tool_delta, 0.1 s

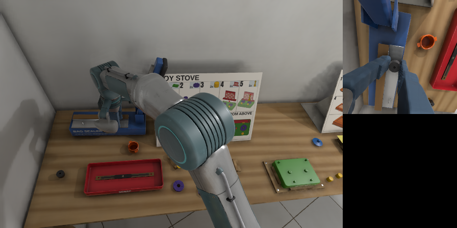R -156 671 473, 0 100 0, -4 0 -100, 24. Base. Camera 752, 7 78 63, 100 -9 0

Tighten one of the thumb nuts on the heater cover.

R494498500500499550476 B500500500
